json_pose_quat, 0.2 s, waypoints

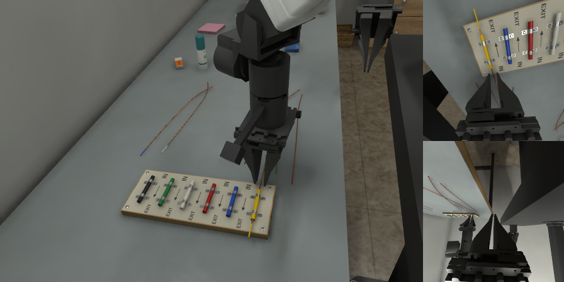R 223 -184 880, 4 74 -67, -100 8 3, 4. L 378 142 826, 0 -1 -100, 100 -7 0, 14. Camera 290 520 1214, 32 -72 -61, -94 -33 -10
{"right": {"position": [0.223, -0.184, 0.880], "rotation": [0.291, -0.614, 0.675, 0.287], "gripper": 0.004}, "left": {"position": [0.378, 0.142, 0.826], "rotation": [0.006, 0.732, 0.681, -0.004], "gripper": 0.014}}

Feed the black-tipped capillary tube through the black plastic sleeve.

{"left": {"position": [0.379, 0.141, 0.828], "rotation": [0.007, 0.732, 0.681, -0.004]}}
